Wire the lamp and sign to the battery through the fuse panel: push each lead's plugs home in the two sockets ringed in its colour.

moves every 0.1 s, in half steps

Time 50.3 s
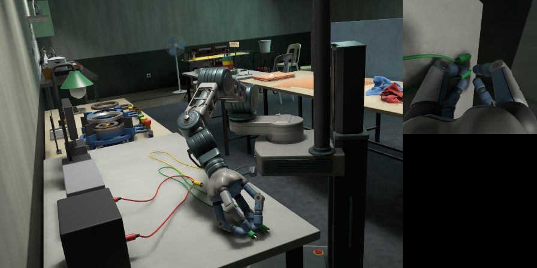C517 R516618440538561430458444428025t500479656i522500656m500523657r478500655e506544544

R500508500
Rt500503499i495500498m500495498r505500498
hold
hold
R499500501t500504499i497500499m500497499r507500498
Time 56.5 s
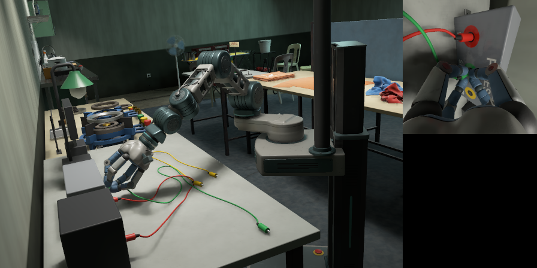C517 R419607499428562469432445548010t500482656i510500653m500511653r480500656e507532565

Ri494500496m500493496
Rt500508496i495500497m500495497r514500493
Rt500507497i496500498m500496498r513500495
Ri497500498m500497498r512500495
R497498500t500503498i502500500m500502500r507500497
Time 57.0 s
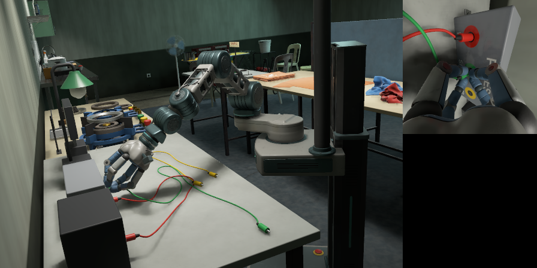C517 R419607499428562469432445548010t500482656i510500653m500511653r480500656e507532565

R500498500t500496500i511500503m500510503r499500499
R500498500t500491501i517500504m500516504r493500501
R503498500t500491501r492500501
R504496501t500493501m500509502
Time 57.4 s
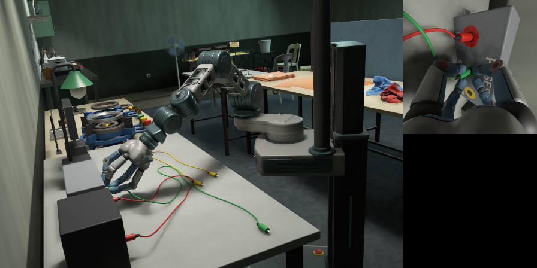C517 R419607499428562469432444548030t500474657i523500656m500523656r475500657e507532566

R504492501t500498500i506500501m500506501r497500500
Ri505500501m500505501
R501498501i504500501m500504501
Rm500504501
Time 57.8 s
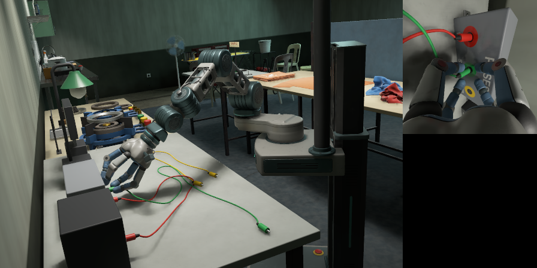C517 R420606500427561469432444548037t500472657i528500657m500528657r472500657e508531566

Rm500503501
R500502500i502500501
R506504503
R513508507m500502501
R517510509i499500500m500499500
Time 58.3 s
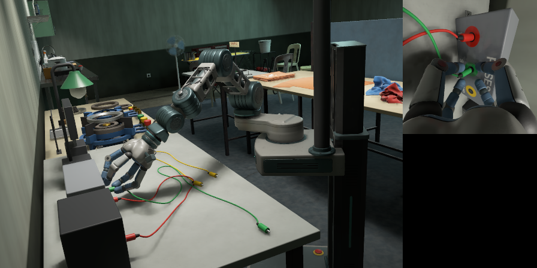C517 R421607500427561469432444548039t500472657i530500658m500530658r472500657e509531566

R517510509t500504500i495500499m500495499r504500500
R508514503t500505498i489500496m500490496r509500497
R500518500t500504500i495500500m500495500r504500500
R499514499t500505500i495500500m500494500r505500500
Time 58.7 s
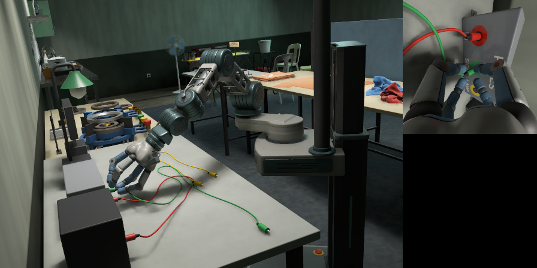C517 R423610501427561469432444548028t500476656i522500656m500523656r478500656e509532566

R499506499t500506498i491500496m500491496r509500496
Rt500502501i497500501m500498501r502500501
Rt500503501i498500501m500498501r502500501
Rr495500503
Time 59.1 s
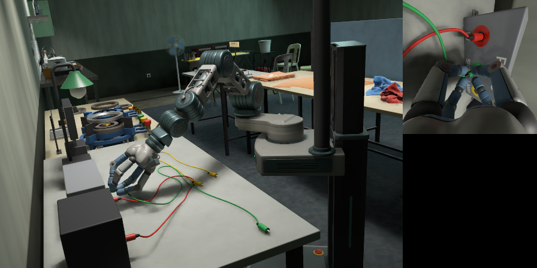C517 R423610501427561469432444548020t500480657i518500656m500519656r481500657e509532566

Rt500504500i497500501m500497501r496500501
Rt500502499i498500499m500498499r503500499
Rt500509495i486500493m500487493r517500493
Rt500502500i499500500m500498500r505500500
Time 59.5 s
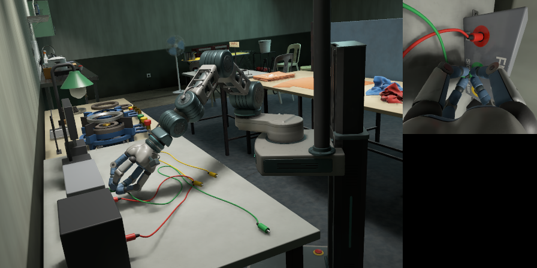C517 R423610501427562469432444548009t500485655i512500654m500513655r483500656e509532566

Rt500502499i497500499m500497499r504500498
Rt500509496i488500494m500488494r514500492
Rt500513493i482500490m500482490r520500488
Rm500483490r520500489
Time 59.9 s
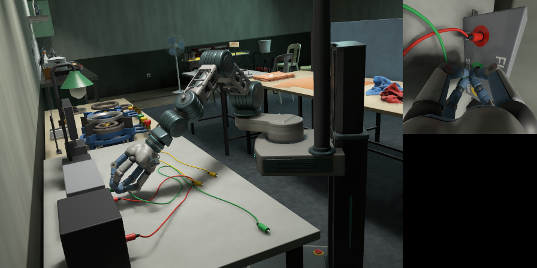C517 R422610501427561469432444548006t500487655i510500654m500512655r484500656e509532566

R497496500t500512494i484500490m500483490r520500489
R494494497t500511494r519500489
R489494497t500512494r520500489
R483496494t500513493i482500488m500481488r522500487
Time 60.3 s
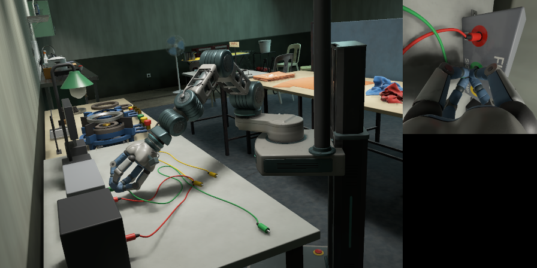C517 R422609501428562469432444548005t500487655i509500654m500511654r484500656e509532566

R480498494t500514492i480500487m500479486r524500485
R477500494t500515491i480500486r525500484
R476500492m500479486
R473500492i480500486m500478485
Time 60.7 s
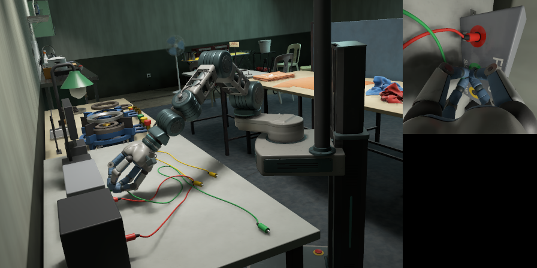C517 R421609500428562469432445548004t500487655i509500653m500510654r484500656e508532565

Rt500515491i479500485m500477485r526500483
Rt500516490i478500484m500476484r527500482
Rt500517490i477500484m500476483r528500482
Ri476500483m500475483r529500481
Rt500518489i475500482m500474481r530500480
R486500497
R493500498
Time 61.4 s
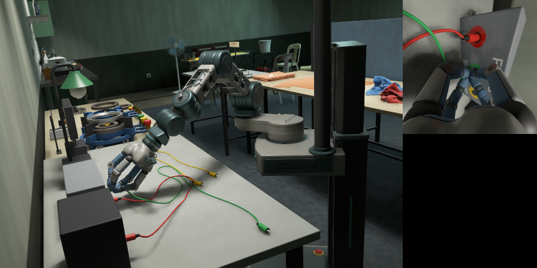C517 R421609500428562469432445548004t500488655i508500653m500510654r484500655e508532565

R499500501
R504500501
hold
Rt500516491i478500485m500477485r527500483
Rt500514492i481500487m500480487r523500485
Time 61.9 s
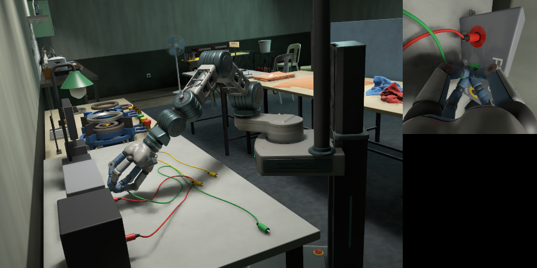C517 R421609500427561469433444548004t500488655i508500653m500510654r484500655e508532566

Rt500515492i480500486m500479486r525500484
Rt500512493i483500489m500482488r522500487
R501498501t500506496i491500494m500490493r514500492
R500498500t500494500i507500500m500505500r500500498
Rt500486502i518500503m500516503r489500501
R503496500t500485503i518500504m500516504r488500502
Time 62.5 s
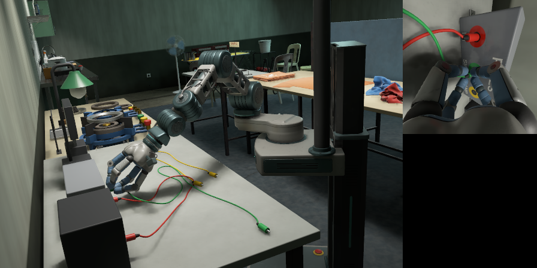C517 R421609500427561469432444548014t500482655i515500654m500515654r481500655e508532566

R506494503t500486503r488500502
R506492503t500491501r495500501
R503496503t500495501
Rr501500500
Rt500502500m500501500
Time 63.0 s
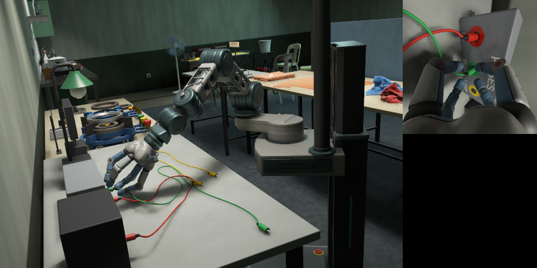C517 R422608501427561469432444548040t500468658i528500657m500528658r472500657e509531566

Rt500503500
R503498500t500504499
R510492502
R521484502
R538478496t500501500
